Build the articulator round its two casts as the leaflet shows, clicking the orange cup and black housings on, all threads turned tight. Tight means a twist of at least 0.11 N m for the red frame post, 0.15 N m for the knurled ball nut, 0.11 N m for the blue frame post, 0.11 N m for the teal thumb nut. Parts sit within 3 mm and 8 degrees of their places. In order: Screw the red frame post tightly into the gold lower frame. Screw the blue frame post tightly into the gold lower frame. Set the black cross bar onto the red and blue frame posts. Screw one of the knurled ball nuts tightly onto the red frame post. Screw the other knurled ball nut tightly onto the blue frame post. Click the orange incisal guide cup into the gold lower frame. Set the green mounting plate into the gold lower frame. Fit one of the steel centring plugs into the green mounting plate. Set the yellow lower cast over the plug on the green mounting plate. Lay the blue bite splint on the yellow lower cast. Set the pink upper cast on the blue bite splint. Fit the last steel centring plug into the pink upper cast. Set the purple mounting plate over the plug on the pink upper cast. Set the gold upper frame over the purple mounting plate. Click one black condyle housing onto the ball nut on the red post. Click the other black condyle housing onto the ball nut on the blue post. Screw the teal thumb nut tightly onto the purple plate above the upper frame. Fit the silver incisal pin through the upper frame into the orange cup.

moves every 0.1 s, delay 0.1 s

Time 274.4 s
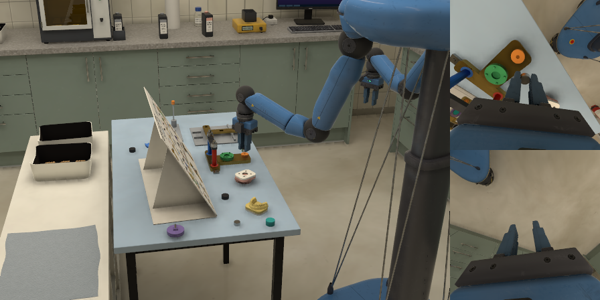C525 R674744899500600500430500571033e694698823 L518752787500600500584500446020e582709744

L476503509500466501500
L477503508500469501500
L480502506500473500500
L485502505500478500500
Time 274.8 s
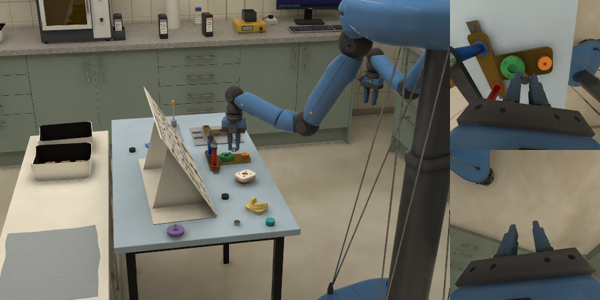C525 R674744899500600500430500571033e694699823 L508753791500600500600500493020e574705749

L488503504500483501500
L492505503500489501500
L497507501500494500500
L499505500
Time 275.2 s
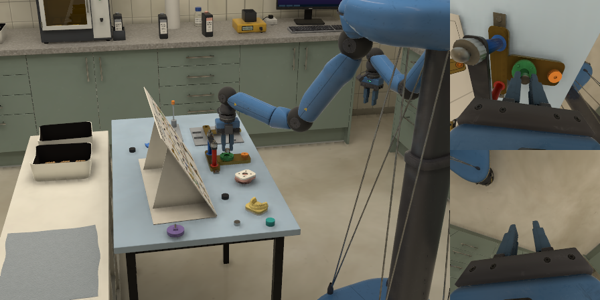C525 R674744899500600500430500571033e694698823 L503756793500600500599500516020e571703751

hold
hold
hold
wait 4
L500500500501500501500
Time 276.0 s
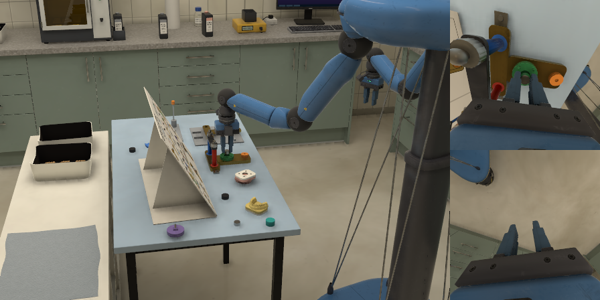C525 R674744899500600500430500571033e694698823 L503757793500600500599500517020e571703751

L500502500
L501504500
L501505500
L500505500
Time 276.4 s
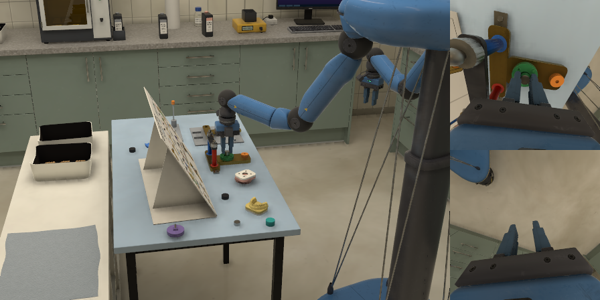C525 R674744899500600500430500571033e694698823 L503758793500600501599500517020e571704750

L500505499
L500505499
L500505500
L500505500
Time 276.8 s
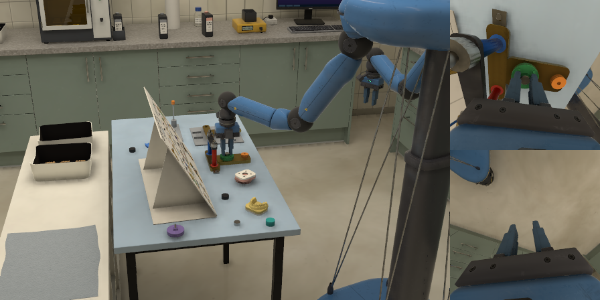C525 R674744899500600500430500571033e694698823 L503760793499600501599501517020e571704750

L499500500
L500500500
hold
hold
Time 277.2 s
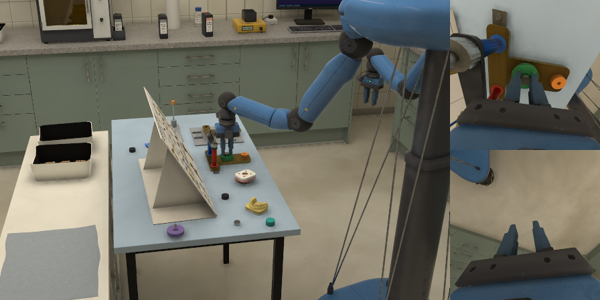C525 R674744899500600500430500571033e694699823 L503760793500600501599500517020e571704750

hold
hold
L500501500500500500510
hold
hold
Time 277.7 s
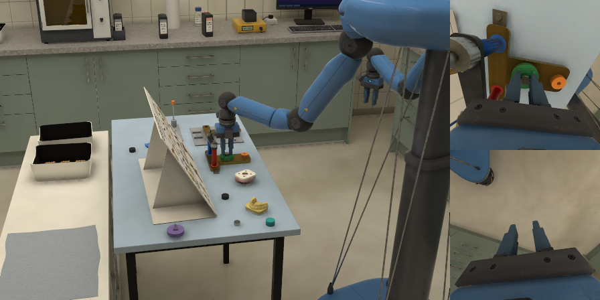C525 R674744899500600500430500571033e694698823 L503760793499600501599501517020e571704750

hold
L500500500
L501495500500501500500
L501489498500502500500
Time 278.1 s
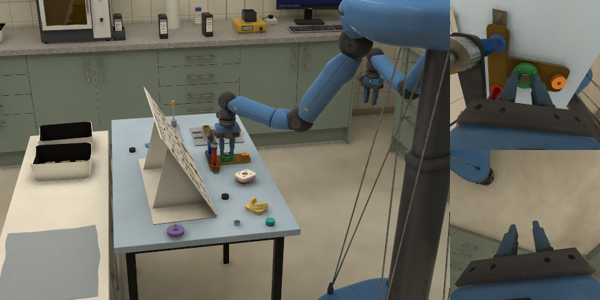C525 R674744899500600500430500571033e694699823 L503759793499600501599501517030e571704750

L502488493500508500500
L504491486500516500500
L506494480500524500500
L507495475500530499500
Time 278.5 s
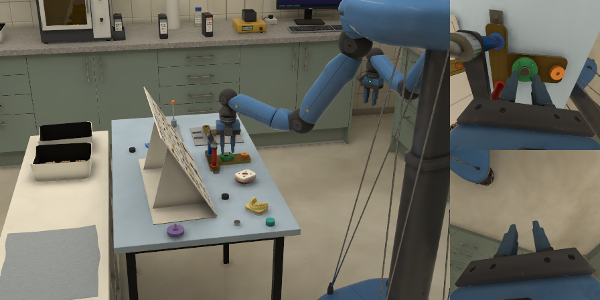C525 R674744899500600500430500571033e694698823 L505755788499600501600501499030e574706747

L507497470500534499500
L508499467499538500500
L509500467499540500500
L509500467500540500500
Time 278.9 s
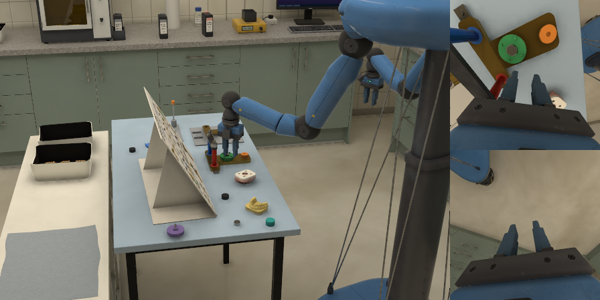C525 R674744899500600500430500571033e694698823 L508754775500600501585500447030e580710740

L509500466500540500500
L510501466499540500500
L509501467499540500500
L509501467500540499500
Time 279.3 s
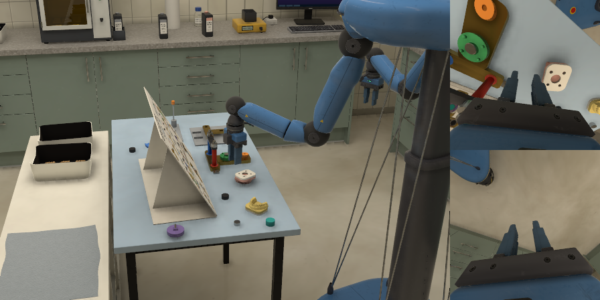C525 R674744899500600500430500571033e694698823 L512754760500600501538501407030e587712734

L509501467500540499500
L509501466499540500500
L509500466499540500500
L509500467500540500500
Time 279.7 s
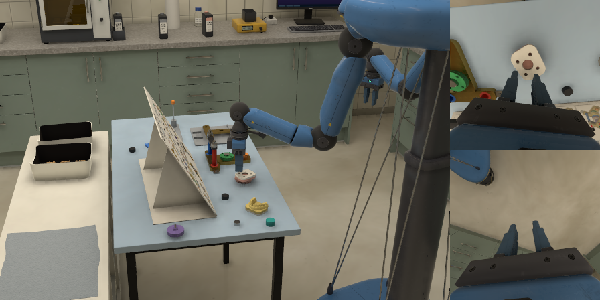C525 R674744899500600500430500571033e694698823 L516755745500600500477501403030e592714729

L509501467500540500500
L509501466499540500500
L509501466499540500500
L509500467499540500500
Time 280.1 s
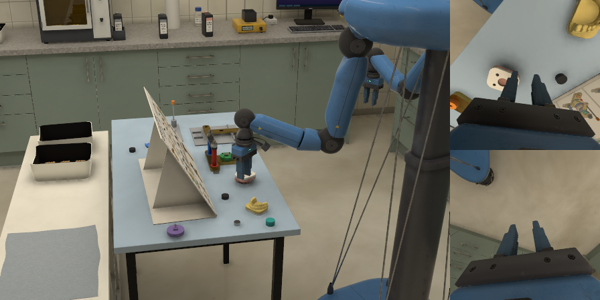C525 R674744899500600500430500571033e694698823 L520755730500600500425500434030e598715726

L509500467500540500500
L509501466500540500500
L509501466499540500500
L509500467499540500500
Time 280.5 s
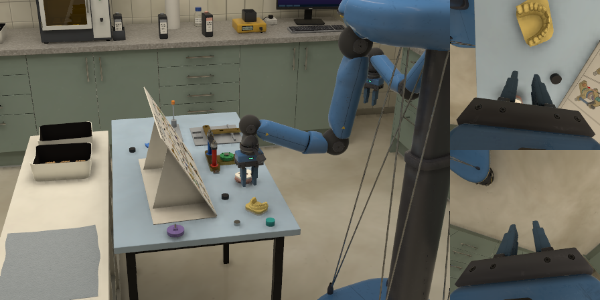C525 R674744899500600500430500571033e694698823 L524755715500600500401500489030e601715725

L509500469499538500500
L508501470499536500500
L507500474500531500500
L506500479500526500500
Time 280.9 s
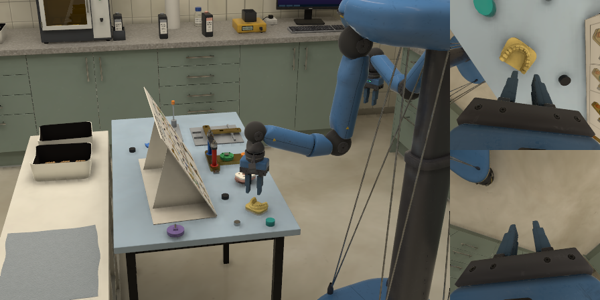C525 R674744899500600500430500571033e694698823 L527756701500600500410500544030e602715724

L504500484499520500500
L503500488499514500500
L501500493500508500500
hold
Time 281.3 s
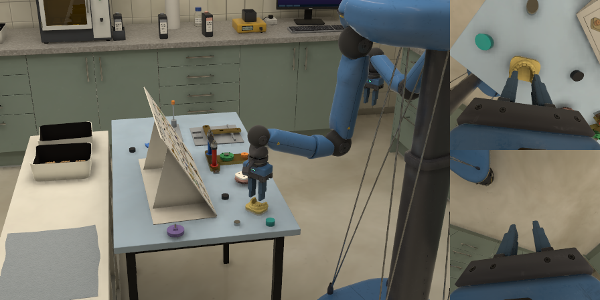C525 R674744899500600500430500571033e694698823 L529756694500600500426500567030e601715723

hold
hold
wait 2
L501500500500500500540
L501500500500500500540
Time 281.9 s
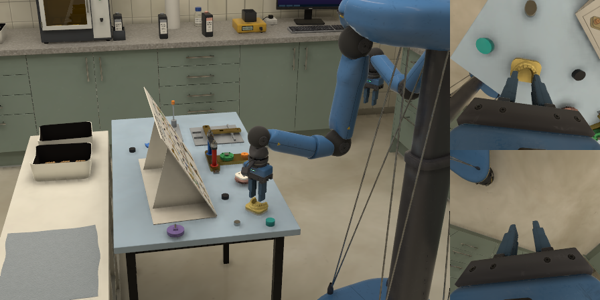C525 R674744899500600500430500571033e694698823 L529756694500600500426500568030e601715723

L500499500500500500540
L500499500500500500540
L500500500500500500540
L500500500500500500529
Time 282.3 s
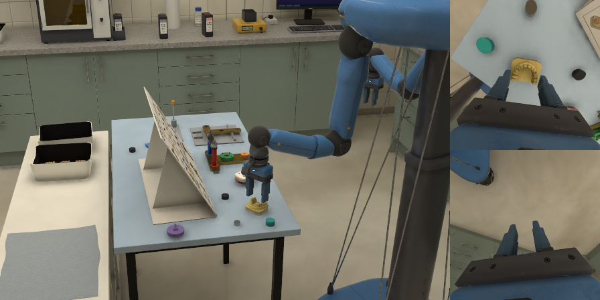C525 R674744899500600500430500571033e694698823 L529756694500600500426500568064e601715723

hold
hold
hold
hold
L499504500
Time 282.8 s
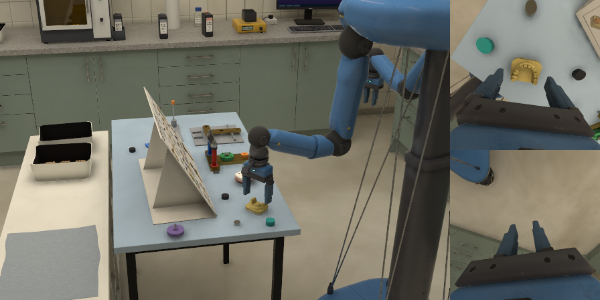C525 R674744899500600500430500571033e694698823 L529756694500600500426500568086e601715723

L499511501
L499517501
L500521500
L501520500
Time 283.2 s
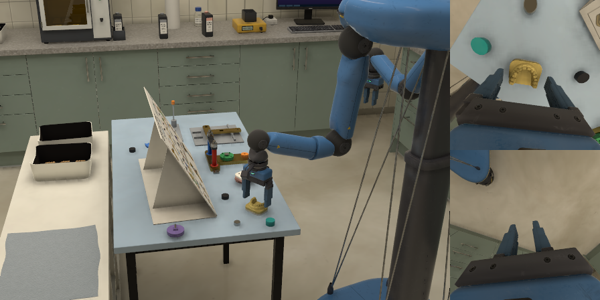C525 R674744899500600500430500571033e694698823 L529761695500600500426500568086e602715723

L501515500
L500509500
L500504500
hold
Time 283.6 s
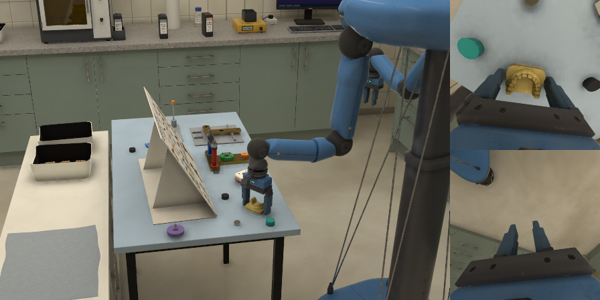C525 R674744899500600500430500571033e694698823 L529767695500600500426500568086e603715724

hold
L500499500500500500460
L500500500500500500460
L500500500500500500460
L500500500500500500460
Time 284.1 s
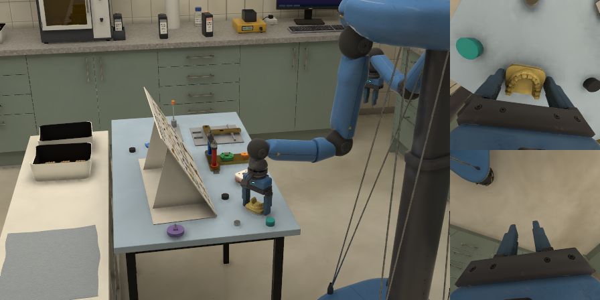C525 R674744899500600500430500571033e694698823 L529767695500600500426500568072e603715724

L500499500500500500490
L500499500500500500490
L500499500500500500490
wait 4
L500491499
L500482500
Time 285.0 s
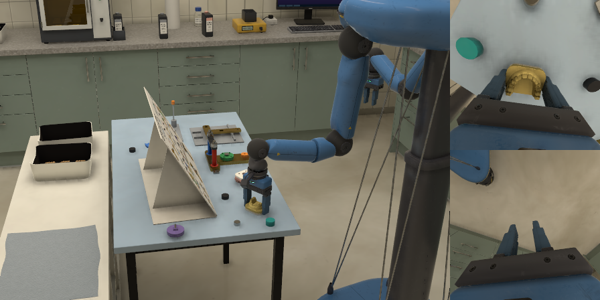C525 R674744899500600500430500571033e694698823 L529767695500600500426500568072e603715724

L499480506500496500500
L497482513500491500500
L494487522500484500500
L491493531500477500500
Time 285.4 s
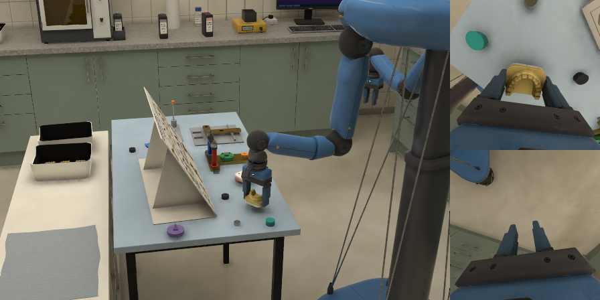C525 R674744899500600500430500571033e694698823 L528759699500600499420500560072e602715724

L489495540500471500500
L488495547500465500500
L487494551501462500500
L486495553501461500500
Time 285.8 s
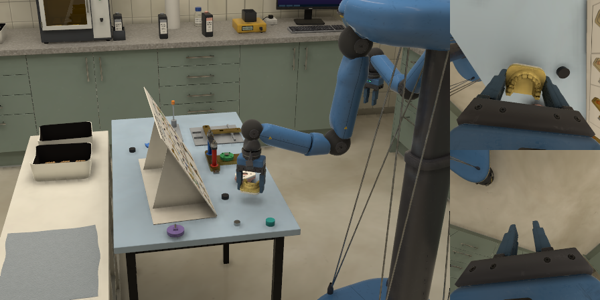C525 R674744899500600500430500571033e694698823 L524757715500600498403500523072e601715725

L486496554501461500500
L486497554501461500500
L486498553501460500500
L485499553501460501500
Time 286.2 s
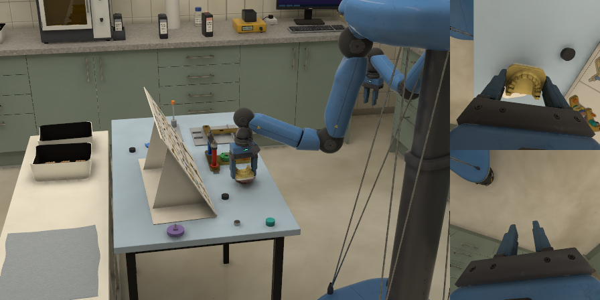C525 R674744899500600500430500571033e694699823 L517755741501600499410501457072e592714730

L485499554500461501500
L486498554501461500500
L486498553501461500500
L486498553501461500500
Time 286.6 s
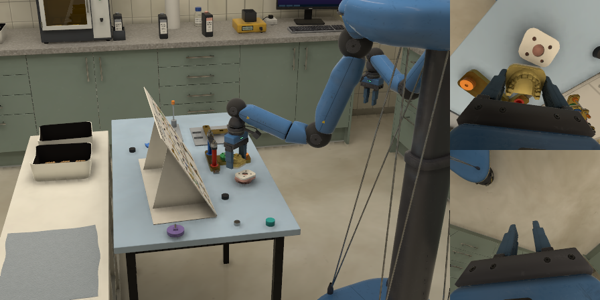C525 R674744899500600500430500571033e694699823 L511755765501600500451500413072e582710738

L487498549501464501500
L489498543501468501500
L491499535501474500500
L492500527501480500500
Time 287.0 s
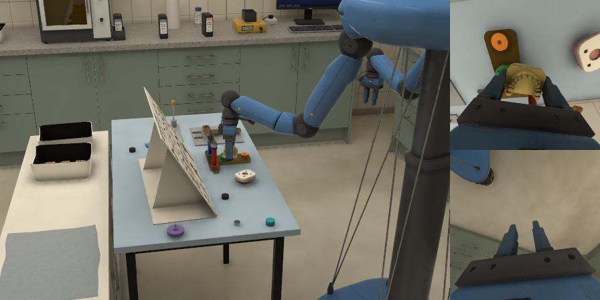C525 R674744899500600500430500571033e694699823 L506754786500600500501500400072e573705747

L495503516500487500500
L498506508500494500500
L499505502
L500501500
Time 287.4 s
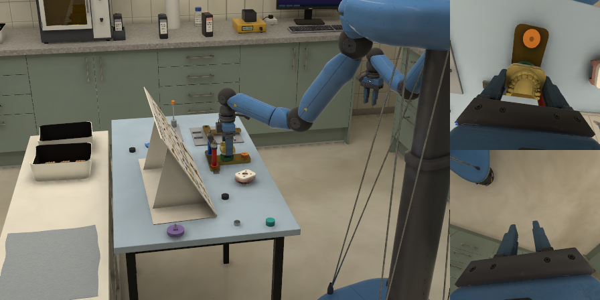C525 R674744899500600500430500571033e694699823 L504757793501600500518500402072e571703750

hold
hold
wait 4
L500500500
L501502500
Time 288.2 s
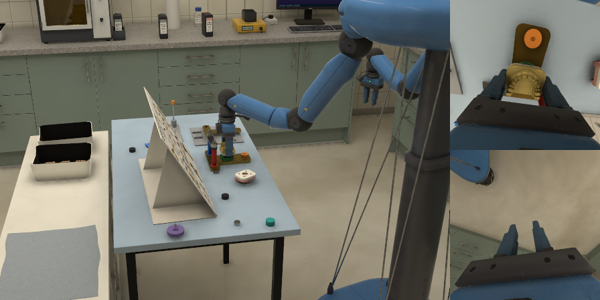C525 R674744899500600500430500571033e694698823 L504757793501600500517500402072e571703750

L501503500
L500504500
L500505500
L500505499
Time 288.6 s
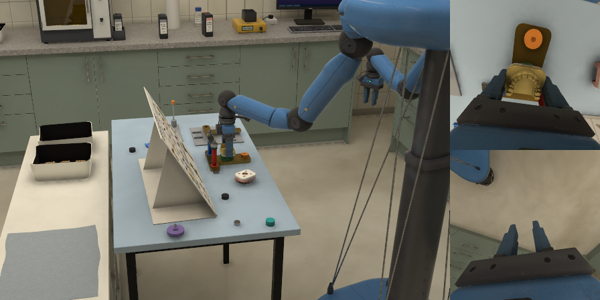C525 R674744899500600500430500571033e694698823 L504759793501600500517500402072e571703750

L500505499
L501504500
hold
hold
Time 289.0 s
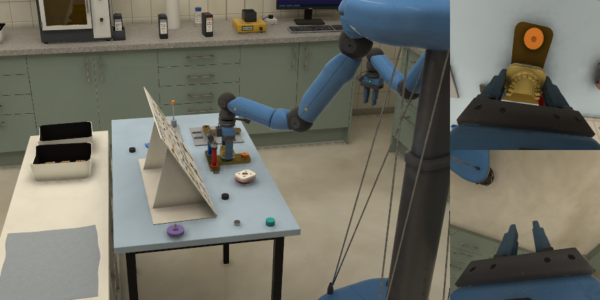C525 R674744899500600500430500571033e694698823 L504760793500600501517500402072e571704750

hold
L500500500500500500500
hold
hold
hold
L500499500
hold
hold
hold
L500500500500500500513
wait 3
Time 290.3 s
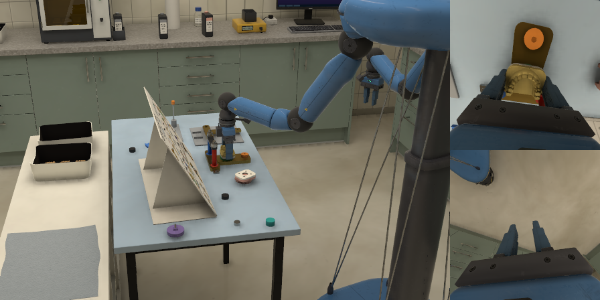C525 R674744899500600500430500571033e694698823 L504760793500600501517500402084e571704750

hold
hold
L500499499
L500493499
L500485500
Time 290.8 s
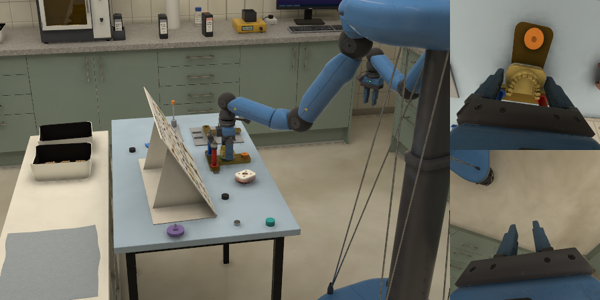C525 R674744899500600500430500571033e694698823 L504759793500600500517500402085e571704750

L498476501500505503500
L495468503499511506500
L490463505499519509500
L486460507500526512500
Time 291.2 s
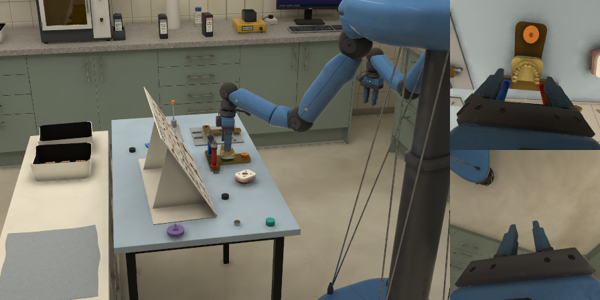C525 R674744899500600500430500571033e694698823 L501746794492600501500501400085e572704751

L486464508501528513500
L487471508503526512500
L488477507503522510500
L491481505503518508500
